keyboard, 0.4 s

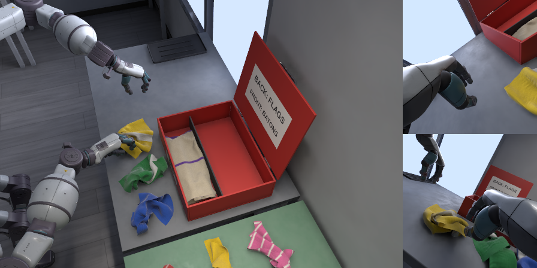R -319 1178 867, 38 84 39, 73 -53 42, 22, tips 21 37 153, 30 79 155, 6 79 154. L -299 1142 1178, 0 100 1, -95 0 -32, 40, tips 21 -28 153, 29 -88 155, 6 -89 154. Base. Camera 1254, 0 78 63, 100 0 0

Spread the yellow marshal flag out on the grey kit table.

R> a3 f14 w1 i3 q9 l7 x1
